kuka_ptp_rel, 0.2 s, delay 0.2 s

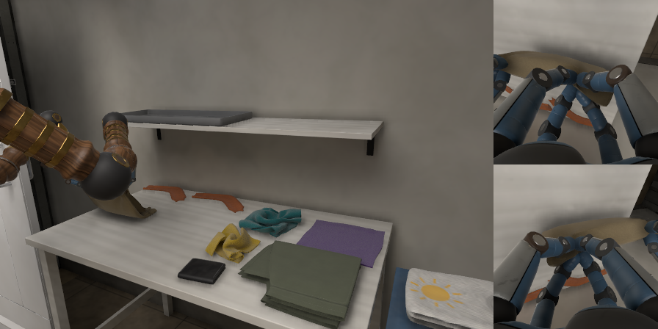R joints 35 46 -76 96 51 -81 4, 719 -12 152, 18 35 -92, 66 65 38, 9, tips 0 -13 177, 9 -1 180, 0 15 178, -10 6 172. L joints -37 30 51 98 0 -111 -58, 720 147 152, 18 -35 -92, -66 65 -38, 2, tips 0 15 175, 13 4 178, -2 -7 177, -13 -3 174. Torso joints 459. Base. Camera -103 -1020 545, 85 46 -25, 47 -88 -3

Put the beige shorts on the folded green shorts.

R: PTP_REL {A1 -0.24, A2 1.22, A3 0.88, A4 1.48, A5 0.14, A6 -0.90, A7 1.38}
R: GRIP(0.0)
L: PTP_REL {A1 0.28, A2 1.11, A3 -0.76, A4 1.54, A5 -0.72, A6 -1.16, A7 0.25}
L: GRIP(0.0)
SET_torso({t1 -1.1})
